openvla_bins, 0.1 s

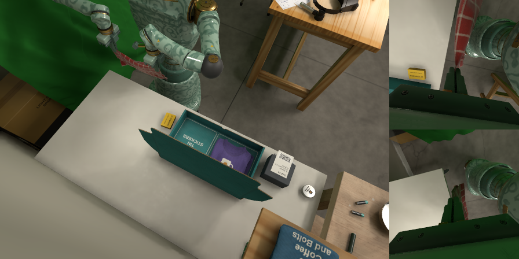R -416 -420 1157, -3 39 92, 48 -80 35, 2. L -187 -306 1113, -2 40 92, 46 -81 36, 2. Base. Camera 1864, 2 -39 -92

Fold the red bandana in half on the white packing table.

128 128 128 128 128 128 0 128 128 128 128 128 128 0 129 128 128
